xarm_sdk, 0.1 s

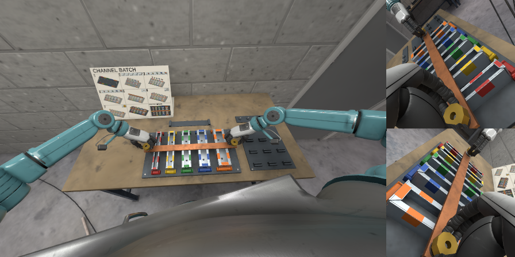R 354 -294 78, -1 -1 -100, 35 94 -1, 26, tips 15 24 124, 21 66 125, 4 66 125. L 443 126 78, 1 0 -100, 18 98 0, 26, tips 16 -26 124, 21 -67 125, 3 -67 125. Base. Head -15 55. Camera 110 -18 638, 55 -15 -82, -26 -97 0
right.set_servo_cartesian([354.5, -293.6, 77.9, -179.4, -0.3, 159.4])
right.set_gripper_position(234)
right.move_thumb(14.6, 24.4, 124.1)
right.move_index(21.1, 66.2, 124.9)
right.move_middle(4.3, 65.6, 125.2)
left.set_servo_cartesian([442.7, 126.3, 78.3, 179.7, 0.3, 169.6])
left.set_gripper_position(230)
left.move_thumb(16.2, -25.8, 124.3)
left.move_index(21.1, -67.1, 124.8)
left.move_middle(3.5, -66.5, 124.9)
base.move(0.0, 0.0, 0.0)
head.move(-15.0, 55.0)

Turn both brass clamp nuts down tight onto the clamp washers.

right.set_servo_cartesian([354.6, -293.6, 77.9, -179.6, 0.2, 142.9])
right.set_gripper_position(101)
right.move_thumb(17.7, 50.0, 115.6)
right.move_index(20.1, 51.2, 120.2)
right.move_middle(4.7, 56.9, 122.1)
left.set_servo_cartesian([442.4, 125.1, 78.4, 179.8, -0.2, 152.6])
left.set_gripper_position(98)
left.move_thumb(16.3, -51.8, 115.3)
left.move_index(20.4, -52.3, 120.4)
left.move_middle(4.1, -58.2, 121.8)
base.move(-0.1, 0.1, 0.0)
